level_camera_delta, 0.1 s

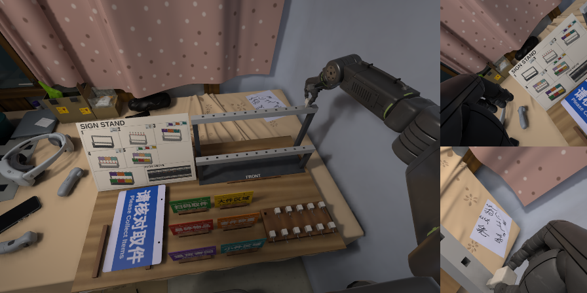R 332 462 616, 12 99 4, -16 -2 99, 8, tips 14 24 104, 14 52 106, 6 38 53, -8 36 47, -18 35 43. L -411 239 80, 0 100 0, 14 0 -99, 81, tips 13 10 103, 18 -89 104, 3 -90 105, -11 -90 102, -24 -88 86. Base. Head -8 50. Camera 821, 0 77 64, 100 0 0

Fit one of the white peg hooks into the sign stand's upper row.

R500504500500500500492t501512496i501487496m500500500r500499501l500500500 L500500500500500500500
